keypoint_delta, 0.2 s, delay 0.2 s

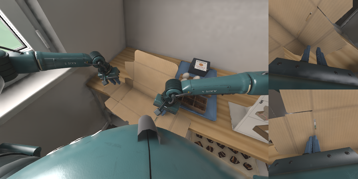R 154 500 249, 0 100 0, -87 0 49, 2. L -113 456 440, 30 94 19, -95 27 15, 22. Base. Head 6 50. Camera 1356, 0 77 64, 100 0 0

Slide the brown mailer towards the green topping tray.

R499501500497500503505500499 L474512591544492478501498493 B500500500
